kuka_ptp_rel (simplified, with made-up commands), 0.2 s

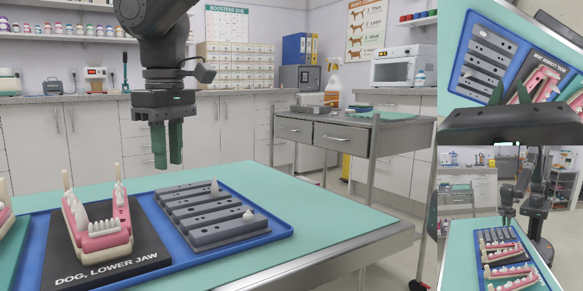R joints 2 46 79 0 54 19, 599 -88 141, 1 0 -100, 36 93 0, 28. Torso joints 401. Base. Camera 422 377 269, 18 -96 -21, -98 -18 -2

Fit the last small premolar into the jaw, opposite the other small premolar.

PTP_REL {A1 1.23, A2 -4.42, A3 9.64, A4 0.27, A5 -4.90, A6 -24.23}
